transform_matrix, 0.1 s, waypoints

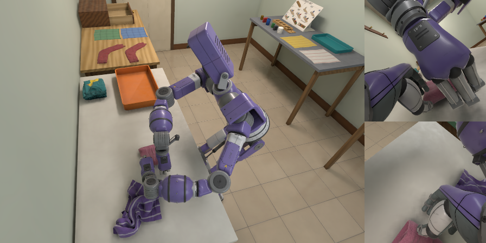R 446 162 46, 0 -51 -86, 1 86 -51, 32, tips 15 23 124, 21 71 125, 4 71 125, -12 72 122. L 532 155 52, 0 -52 -85, 0 85 -52, 23, tips 15 -28 124, 21 -66 125, 4 -66 125, -12 -67 122. Base. Camera 593 802 1034, -24 -66 -71, -96 29 5
right matrix: -1.000 0.009 -0.005 0.446 0.010 0.859 -0.511 0.162 -0.001 -0.511 -0.859 0.046; gripper: 0.032; thumb: 0.015 0.023 0.124; index: 0.021 0.071 0.125; middle: 0.004 0.071 0.125; ring: -0.012 0.072 0.122
left matrix: -1.000 0.001 0.000 0.532 0.001 0.854 -0.520 0.155 -0.001 -0.520 -0.854 0.052; gripper: 0.023; thumb: 0.015 -0.028 0.124; index: 0.021 -0.066 0.125; middle: 0.004 -0.066 0.125; ring: -0.012 -0.067 0.122
base: 0.000 0.000 0.000

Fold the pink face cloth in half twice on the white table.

right matrix: -1.000 -0.001 -0.002 0.446 0.001 0.847 -0.532 0.162 0.002 -0.532 -0.847 0.060; gripper: 0.041; thumb: 0.015 0.019 0.124; index: 0.021 0.075 0.125; middle: 0.004 0.075 0.125; ring: -0.012 0.076 0.121
left matrix: -1.000 0.008 -0.002 0.534 0.008 0.839 -0.544 0.162 -0.003 -0.544 -0.839 0.065; gripper: 0.022; middle: 0.004 -0.065 0.125
